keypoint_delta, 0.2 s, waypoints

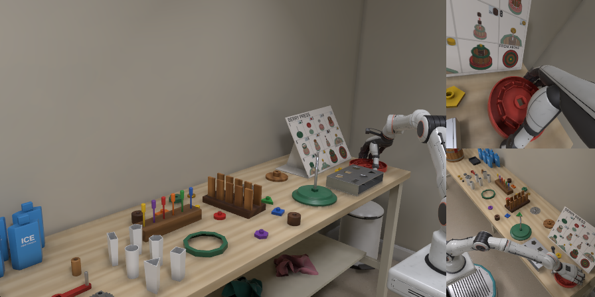R 729 720 2122, -14 99 2, 0 -2 100, 136, tips 22 -32 166, 30 167 166, 5 166 168, -18 160 167, -40 156 140. Base. Camera 734, 1 29 96, 100 -2 0

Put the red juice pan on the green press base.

R498460499502499499500501499t498508503i499488505m501492503r500497501l500501500 B500500500
